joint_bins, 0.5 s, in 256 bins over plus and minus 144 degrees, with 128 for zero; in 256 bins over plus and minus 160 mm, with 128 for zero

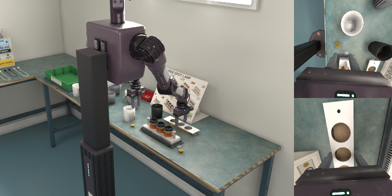R joints 32 -11 -26 31 -12 -64 -53, 524 -10 27, 0 0 -100, -100 -2 0, 68. L joints -21 -10 13 115 -62 -95 -42, 315 199 150, 0 0 -100, 100 2 0, 38. Torso joints 944. Base. Camera -851 -1293 1018, 59 70 -40, 76 -64 0

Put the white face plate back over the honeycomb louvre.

124 130 129 139 126 121 130 133 128 128 128 128 128 128 128 87 128 128 128 128
